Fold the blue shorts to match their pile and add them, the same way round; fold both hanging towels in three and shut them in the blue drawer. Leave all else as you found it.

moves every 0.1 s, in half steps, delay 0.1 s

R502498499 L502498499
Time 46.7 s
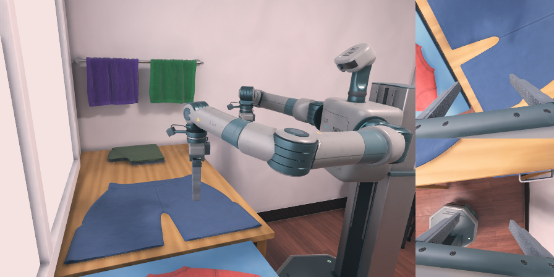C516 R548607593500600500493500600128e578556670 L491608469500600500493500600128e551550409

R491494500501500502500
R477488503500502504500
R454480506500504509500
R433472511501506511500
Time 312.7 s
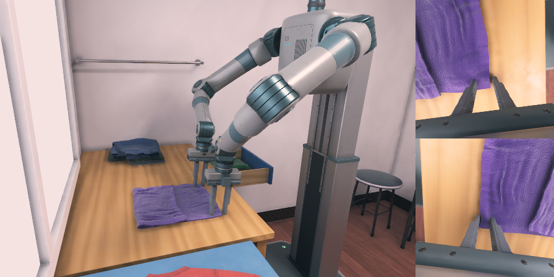C516 R492641544490600497405490470026e495540623 L512641485492600497595509530035e539522424

R495504498498500505495 L494506497498500508494
R493504499497500506500 L491506496498500508500
R495504498498500508495 L494506497498500508495
R495504498496500509500 L492506498497500511500
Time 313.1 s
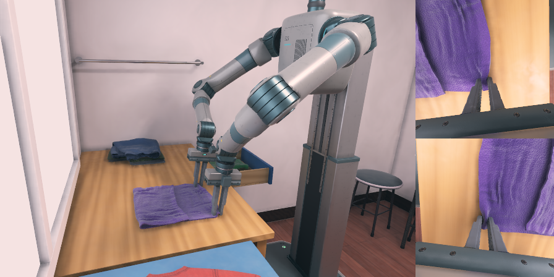C516 R491641543487599496405487470016e495541624 L511641485488599496595512529016e540523424

R497502499497500511497 L494504497495500512493
R495504498 L491506496497500511500
R496504500498500508500 L491506496498500508497
L491506496499500507494
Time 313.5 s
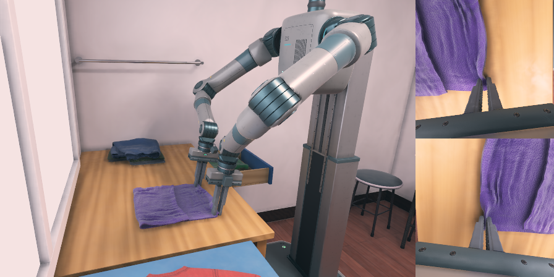C516 R490641543482598494406481471006e496542625 L510641485483598494594518529011e541524423

L494508497498500505494
L491508496497500504495
L496508497499500503495
L496508497499500503495
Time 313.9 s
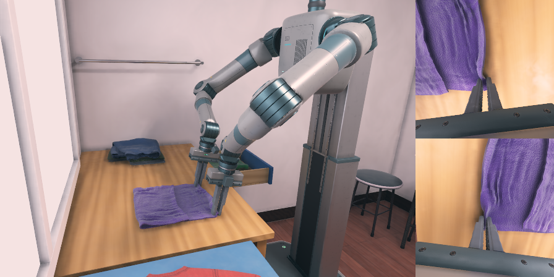C516 R490641543480598494407479471006e497542625 L510641485481598494594520529011e541524423

hold
hold
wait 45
R496494500 L493496495
R495482498 L490484494499498503500
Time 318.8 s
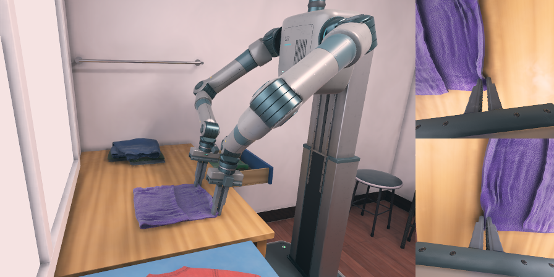C516 R490641543481598494407480471006e496542625 L510641485481598494594520529010e541524423

R495464498 L487466493
R497448499 L488448495
R491438496502500499500 L483438493e485452488
R481436494503500496500 L477436492501500497500
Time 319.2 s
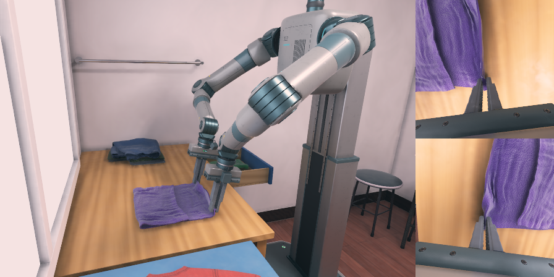C516 R489635543480598493407479471006e495540626 L507636483480598494593521529010e541522422

R469438489502500495500 L468438490502500495500
R462442488502500492500 L462442488502500492500
R456446485502500492500 L456446485502500492500
R451452485503500489500e470456477 L453452484503500489500
